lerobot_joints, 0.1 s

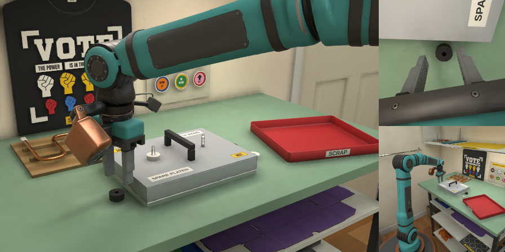R joints -26 5 103 0 72 -79, 635 281 56, 0 0 -100, -96 -26 0, 46. Camera -69 590 432, 78 -53 -34, -56 -83 2
{"j1.pos": -26.2, "j2.pos": 5.3, "j3.pos": 102.6, "j4.pos": -0.2, "j5.pos": 71.8, "j6.pos": -79.1, "grip.pos": 42}

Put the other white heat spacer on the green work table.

{"j1.pos": -23.5, "j2.pos": 4.8, "j3.pos": 100.5, "j4.pos": -0.2, "j5.pos": 74.5, "j6.pos": -71.3, "grip.pos": 42}
